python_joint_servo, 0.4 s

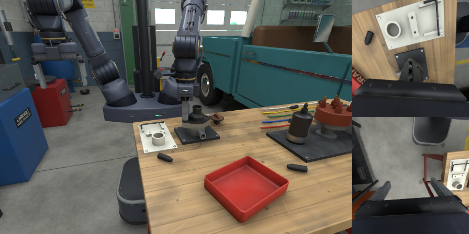R joints -18 14 -13 88 -17 80 0, 445 -243 1037, 0 0 -100, -16 99 0, 110. L joints -28 33 -21 91 -10 62 96, 492 145 922, 0 0 -100, -99 16 0, 9. Torso joints 446. Base. Camera 1081 47 1187, -91 10 -41, 11 99 0
right.servo_j([-0.322, 0.251, -0.232, 1.539, -0.298, 1.402, -0.007])
right.gripper.move(0.110)
left.servo_j([-0.489, 0.580, -0.361, 1.580, -0.172, 1.078, 1.669])
left.gripper.move(0.009)
torso.move(0.446)
base.move(0.000, 0.000, 0.000)

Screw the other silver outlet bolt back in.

left.servo_j([-0.330, 0.557, -0.135, 1.580, -0.305, 1.101, 0.762])
left.gripper.move(0.000)
